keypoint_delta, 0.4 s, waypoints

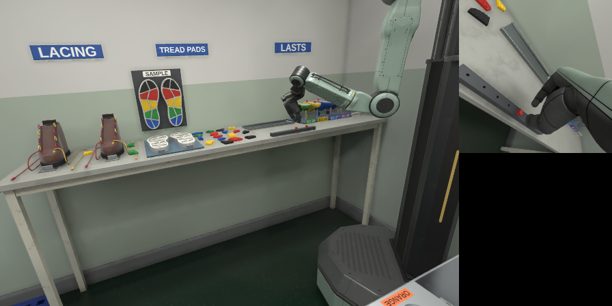R 336 220 1186, 35 92 15, -26 -6 96, 9, tips 20 35 148, 21 75 150, 8 52 89, -13 48 79. Base. Camera 1111, -2 31 95, 100 7 0

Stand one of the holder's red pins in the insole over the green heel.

R500512500500501494498501503t500501500i500501499m500500501r500500500 B500500500
